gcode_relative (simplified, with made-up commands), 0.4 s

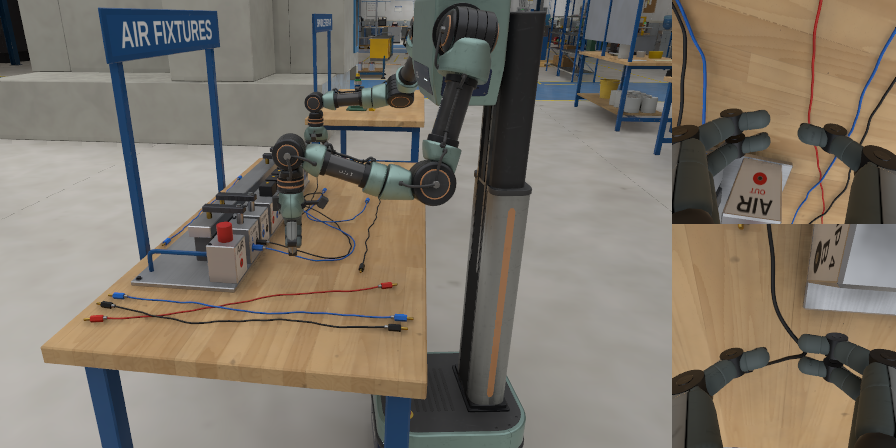R 420 -560 59, 0 0 -100, 100 -5 0, 24, tips 0 -21 129, 12 20 130, -12 20 131. L 459 299 80, 0 0 -100, -4 100 0, 23, tips 0 21 129, 12 -20 130, -12 -20 131. Base. Camera 375 1413 584, -1 -93 -37, -100 2 -1

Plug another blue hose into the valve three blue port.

T1 G91 G1 X-4.9 Y-0.9 Z-4.6 A0.0 B0.0 C0.0 S85.7
T1 M100 (thumb) 0.0 -20.9 16.6
T1 M100 (index) 0.0 34.7 17.4
T1 M100 (middle) 0.0 35.3 17.2
T2 G91 G1 X0.0 Y0.0 Z0.0 A0.0 B0.0 C0.0 S23.0
